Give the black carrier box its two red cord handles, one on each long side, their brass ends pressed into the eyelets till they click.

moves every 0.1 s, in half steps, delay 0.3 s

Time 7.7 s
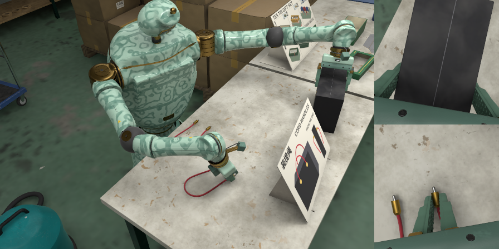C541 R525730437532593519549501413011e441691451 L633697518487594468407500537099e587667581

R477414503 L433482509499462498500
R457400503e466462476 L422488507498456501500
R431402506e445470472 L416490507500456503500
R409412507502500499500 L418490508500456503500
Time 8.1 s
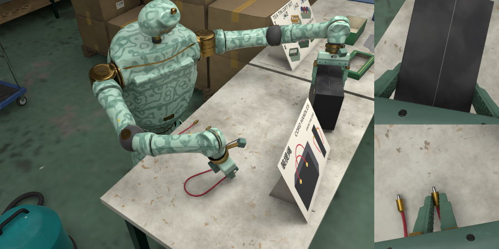C541 R525721437532593518549500413011e439685449 L626692519494594467402501521099e587669591

R401418509 L418490508498454501500
R398420509504498499500 L418490508500454500500
R398420509 L421490509500454500500
R398420509502498499500 L419492507498454501500
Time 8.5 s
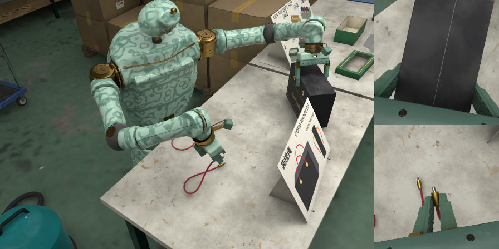C541 R509702438533593517549499413011e424679443 L609692520505594466401500486099e585671602

R398418509 L414492503498456501500
R398418509503500500500 L411490496500458500500
R397420507e428462502 L409490477498466501500
R396424503502498499500 L411490460498478501500
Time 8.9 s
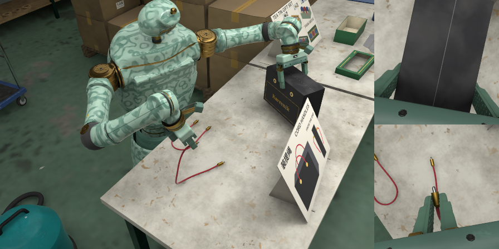C541 R488685440534592518550499413011e407671440 L592692521517594470413500452099e584671603

R395430488502498499500 L414490448498488501500e512480415
R393436469 L416490441498494501500e505466412
R395448450502500499500 L416490441500498500500e499460407
R400460433502500499500 L416490441500498500500e492452408
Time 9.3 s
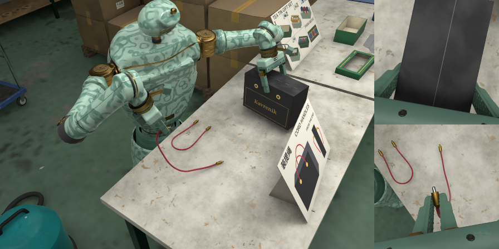C541 R467669440535592519550499413011e391663442 L573691516523594475426501433099e587670587

R405468427e445448530 L419490439500496500500e485454405
R410468430500500500500e456442532 L419488439500496500500e478460403
R426474444499500498500e472452526 L423490436499498498500e470468402
R447482460e485464519 L426490431499498498500e462464408
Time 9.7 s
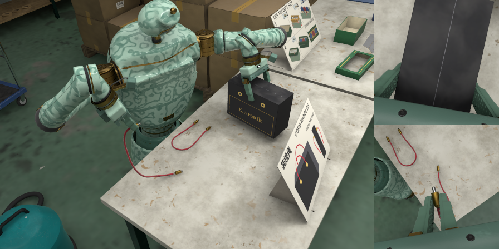C541 R446659428535591521550500414011e377653448 L556691503524594476429500430099e585661567

R471492479 L436492423e457470412
R489496493 L445492416e453480417
L453496413e451492421
L456496410497500500500e447494425
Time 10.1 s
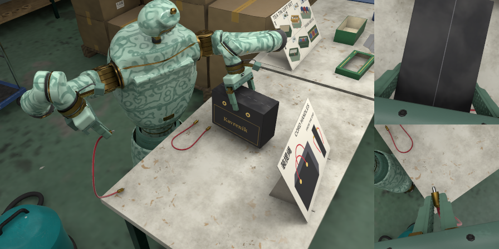C541 R432654418536591521550500414011e373645452 L540690489525594477431501427099e577655547

L456496410e443496430
L456494408e434492432
L456496410e433498436
L456496410e425494439
